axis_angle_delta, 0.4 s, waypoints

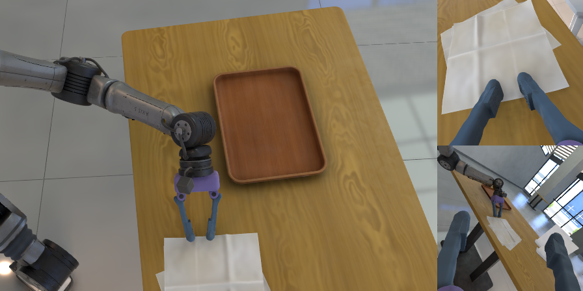R 440 -140 1023, 4 100 -7, 92 -1 40, 100. L 518 367 781, 51 -60 -62, -76 -65 0, 22. Camera 787 62 1769, -31 42 -85, 81 59 0

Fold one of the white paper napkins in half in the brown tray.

right position: 0.0 0.0 0.0
left position: 0.1 0.0 -1.2; rotation: 0.64 -0.42 0.64 0.1
